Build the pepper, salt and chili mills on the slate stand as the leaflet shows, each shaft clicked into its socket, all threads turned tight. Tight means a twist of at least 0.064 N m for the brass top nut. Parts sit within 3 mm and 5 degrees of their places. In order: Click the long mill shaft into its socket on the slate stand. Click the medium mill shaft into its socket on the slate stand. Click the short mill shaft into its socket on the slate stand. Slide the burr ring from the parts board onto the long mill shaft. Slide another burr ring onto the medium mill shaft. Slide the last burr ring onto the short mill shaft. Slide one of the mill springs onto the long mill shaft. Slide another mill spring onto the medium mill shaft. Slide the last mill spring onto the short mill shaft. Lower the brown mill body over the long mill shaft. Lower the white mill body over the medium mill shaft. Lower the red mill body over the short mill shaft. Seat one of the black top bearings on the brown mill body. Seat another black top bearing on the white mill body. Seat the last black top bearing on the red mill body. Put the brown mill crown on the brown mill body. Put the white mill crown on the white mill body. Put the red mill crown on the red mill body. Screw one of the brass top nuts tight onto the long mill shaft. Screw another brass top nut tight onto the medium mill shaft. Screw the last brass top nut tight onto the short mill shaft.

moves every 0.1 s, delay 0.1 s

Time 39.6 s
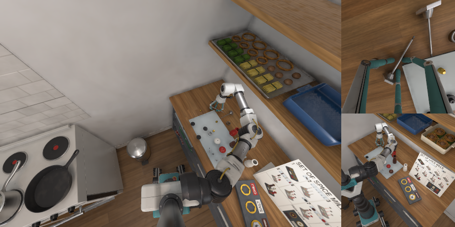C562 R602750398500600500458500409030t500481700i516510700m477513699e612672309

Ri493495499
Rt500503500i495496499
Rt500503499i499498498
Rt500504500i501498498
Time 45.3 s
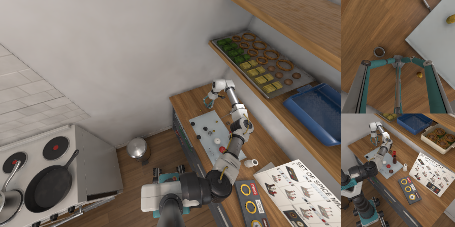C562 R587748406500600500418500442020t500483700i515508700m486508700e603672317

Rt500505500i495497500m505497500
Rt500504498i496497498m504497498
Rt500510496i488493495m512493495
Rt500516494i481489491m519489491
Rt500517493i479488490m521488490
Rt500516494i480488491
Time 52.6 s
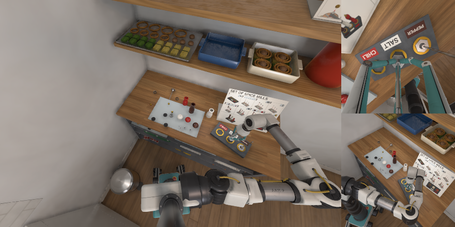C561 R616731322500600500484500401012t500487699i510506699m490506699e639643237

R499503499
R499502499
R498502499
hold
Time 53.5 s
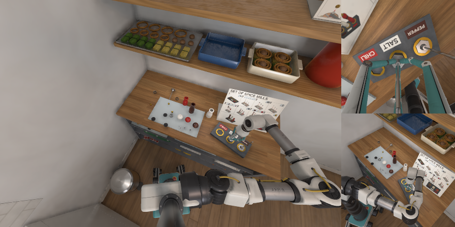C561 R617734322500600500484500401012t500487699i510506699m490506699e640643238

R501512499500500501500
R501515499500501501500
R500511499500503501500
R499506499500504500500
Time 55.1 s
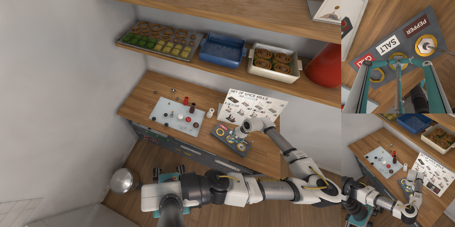C561 R619741324499600501475501403012t500488698i511506698m491507698e642644241

R499502499t500511497i485492495m513491495
R499497499t500510497i486493496m512491496
R499492499i487493496m512492496
R499489499t500509498i488493496m511492496
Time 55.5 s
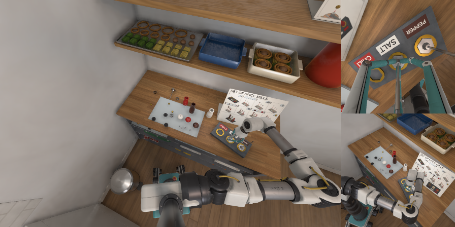C561 R618740322499600500475500403012t500487698i511506698m490507699e641643239

Ri489494496
Rt500508498i490494496
R498495499i492494497
Rt500505499i494496498m509494497
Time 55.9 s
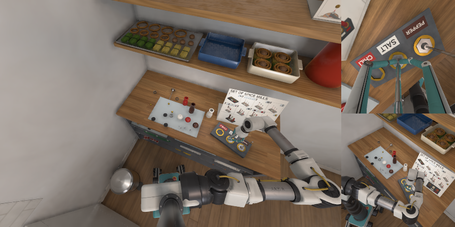C561 R617738322499600500475500403005t500491698i507505698m493505698e640643238

Rt500502499i495497498m505496498
Rt500503499i494497498m506496498
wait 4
R499500499500501500500t500501499i496498498m504497498
Rt500493501i504502500m496502500
Rt500485502i512508502m487507502
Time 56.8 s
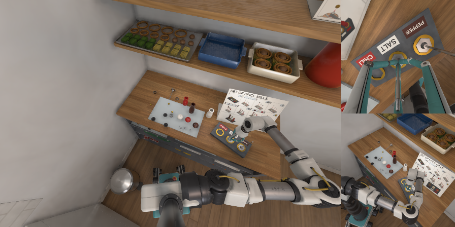C561 R617738322499600500475499403004t500491697i507504698m494504698e640643238

R499497500500499500500t500483502i515509502m484509502
R499486499i512507502
R499471499i505503500
R499453499e499497492
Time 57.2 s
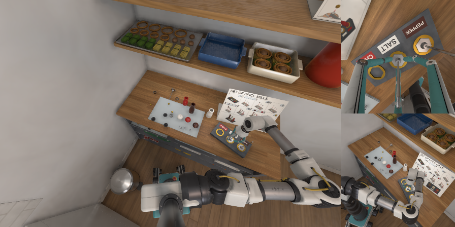C561 R617736322499600500475499403039t500474700i522513700m478513700e640643238

R499441499e499498493
R498438499e500500493
R498443498e500500496
R495457497500499500500
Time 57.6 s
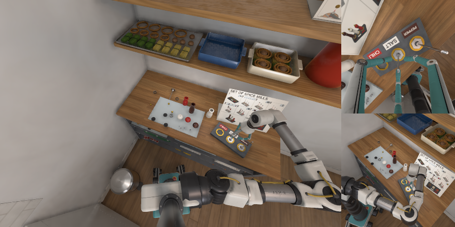C561 R617720322499600500475500403040t500473700i523513699m478513700e639642236

R491473496500497499500
R479492492500493499500
R467507489500490499500
R454521487500486500500
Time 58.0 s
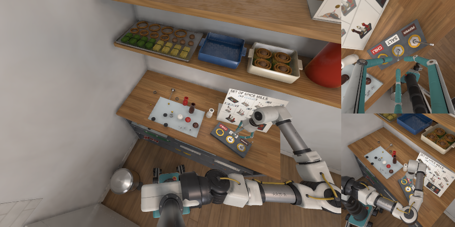C561 R613709321500600500480500402040t500473700i523513699m478513700e639642235

R447529489500483500500
R447532495500480500500
R450532502500478500500
R455531510500477500500
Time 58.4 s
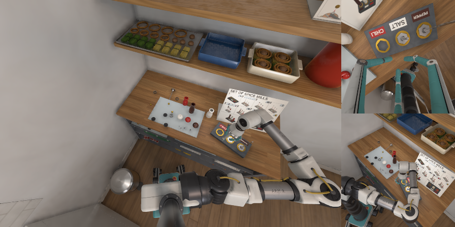C561 R599717318500600500497500400040t500473700i523513699m478513700e640643239

R459530515500477500500
R466525516500481500500
R474520514500487500500
R485511509
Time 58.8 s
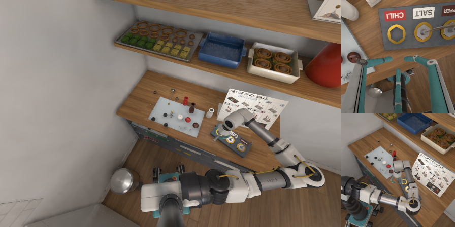C562 R584729323500600500525500403040t500473700i523513699m478513700e640651253

R492505503
R497500500
hold
hold
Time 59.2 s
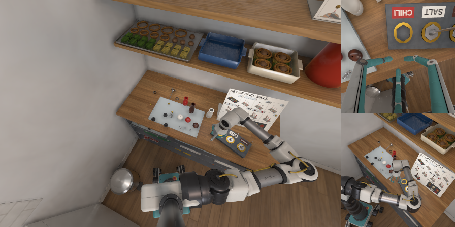C561 R581731325500600500528500404040t500473700i523513699m478513700e640654258

hold
hold
hold
R500499498500499500500
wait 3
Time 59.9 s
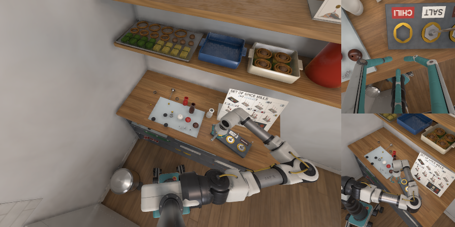C562 R582731324500600500529500404040t500473700i523513699m478513700e640654258

hold
B500499502
B500498510
B501495522
B502493535
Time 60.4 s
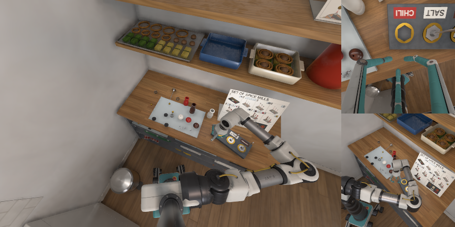C561 R582731325500600500529500404040t500473700i523513699m478513700e640654257

B503490546
B503488556
B504486564
B504485571
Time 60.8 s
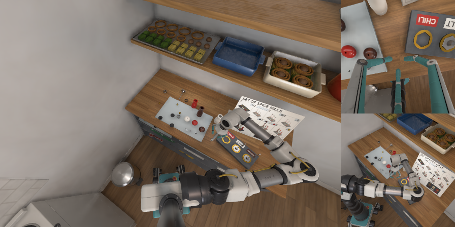C561 R582731325500600500529500404040t500473700i523513699m478513700e640654254

B505484577
B505484580
B505483582
B505483582
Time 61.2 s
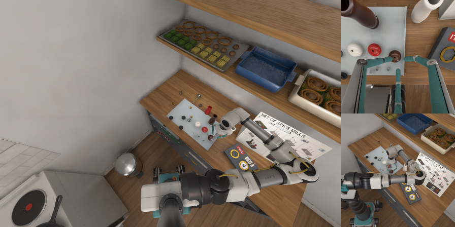C561 R582731324500600500529500404040t500473700i523513699m478513700e639654253

B505483580
B505485575
B504486569
B504487562
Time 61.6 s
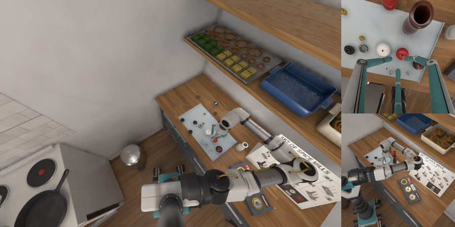C562 R581731324500600500529500404040t500473700i523513699m478513700e639654254

B503489553
B502491543
B501494532
B501496520
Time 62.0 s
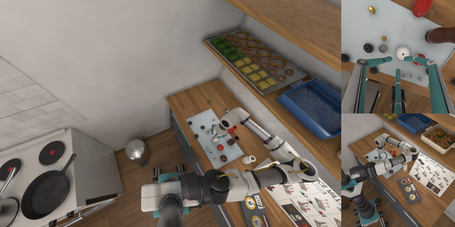C562 R581731324500600500529500404040t500473700i523513699m478513700e639654258

hold
hold
hold
hold
